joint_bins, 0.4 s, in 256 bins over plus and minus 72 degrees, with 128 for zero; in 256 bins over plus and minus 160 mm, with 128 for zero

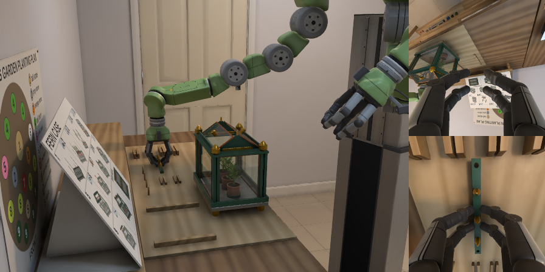R joints 24 42 18 19 152 95 -36, 603 -425 24, 0 0 -100, -96 28 0, 7, tips 18 -11 145, 18 12 146, -18 12 145, -18 -11 145. L joints 41 -14 82 61 106 -151 -85, 498 351 327, 50 -41 -77, 64 77 1, 24, tips 19 20 146, 18 -20 146, -18 -20 147, -18 20 146. Torso joints 842. Base. Camera 1164 967 550, -46 -84 -27, -88 48 -1

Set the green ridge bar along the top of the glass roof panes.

122 101 169 137 113 160 119 0 128 128 128 128 128 128 128 128 128 128 128 129 128 128 128 128 128 128 128 49 128 128 128 128 128 128 128 128 128 128 128 128 128 128 128 128
